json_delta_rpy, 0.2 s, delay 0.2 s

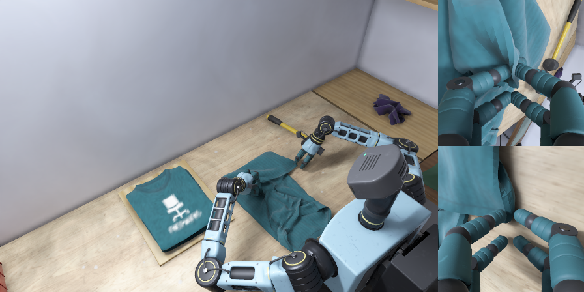R 513 -228 902, 11 41 -90, 30 -88 -36, 8, tips 18 -13 131, 19 11 131, -19 10 131, -19 -12 131. L 520 40 962, 25 -74 -62, 40 -50 76, 0, tips 19 9 129, 19 -6 128, -19 -5 127, -19 5 127. Base. Camera -155 610 2049, 60 -37 -71, -56 -83 -5

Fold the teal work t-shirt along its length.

{"right": {"position": {"x": -0.8, "y": -1.2, "z": 1.7}, "grip": 0.17, "thumb": {"thumb_x": 0.0, "thumb_y": -2.7, "thumb_z": 0.0}, "index": {"index_x": 0.0, "index_y": 2.6, "index_z": 0.0}, "middle": {"middle_x": 0.0, "middle_y": 4.7, "middle_z": 0.1}, "ring": {"ring_x": 0.0, "ring_y": -2.7, "ring_z": 0.0}}}
